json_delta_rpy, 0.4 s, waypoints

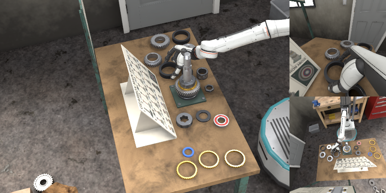R 831 -217 25, 57 5 -82, 10 -100 0, 69, tips 21 5 177, 21 126 178, 9 64 88, -14 61 80, -31 59 72. Camera 1065 1255 1510, -4 -66 -75, -98 15 -9

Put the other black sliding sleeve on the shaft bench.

{"arm": {"position": {"x": -11.0, "y": 8.4, "z": 53.2}, "rotation": {"roll": 0.0, "pitch": -0.1, "yaw": 2.5}, "grip": 0.54, "thumb": {"thumb_x": -0.1, "thumb_y": -2.9, "thumb_z": 0.0}, "index": {"index_x": 0.0, "index_y": 4.7, "index_z": 0.0}, "middle": {"middle_x": 0.0, "middle_y": -1.0, "middle_z": 3.0}, "ring": {"ring_x": -0.7, "ring_y": -0.3, "ring_z": 0.4}, "little": {"little_x": 0.8, "little_y": -1.0, "little_z": 2.0}}}
